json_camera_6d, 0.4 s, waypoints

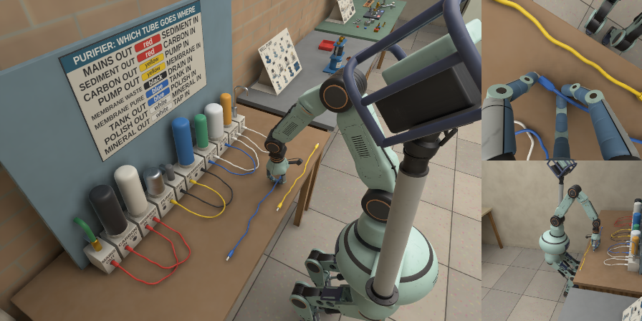R 166 86 1300, 13 64 76, -50 70 -50, 30, tips 0 -51 149, 8 4 146, -8 4 146. Base. Camera 1766, 0 -73 -68
{"arm": {"position": [0.166, 0.086, 1.300], "rotation": [0.854, 0.314, -0.414, -0.502, 0.704, -0.503], "gripper": 0.030, "thumb": [0.000, -0.051, 0.149], "index": [0.008, 0.004, 0.146], "middle": [-0.008, 0.004, 0.146]}, "base": [0.000, 0.000, 0.000]}

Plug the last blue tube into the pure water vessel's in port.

{"arm": {"position": [0.166, 0.082, 1.296], "rotation": [0.853, 0.318, -0.414, -0.464, 0.825, -0.323], "gripper": 0.027, "thumb": [0.000, -0.052, 0.147], "index": [0.006, 0.003, 0.146], "middle": [-0.006, 0.004, 0.146]}, "base": [0.000, 0.000, 0.000]}
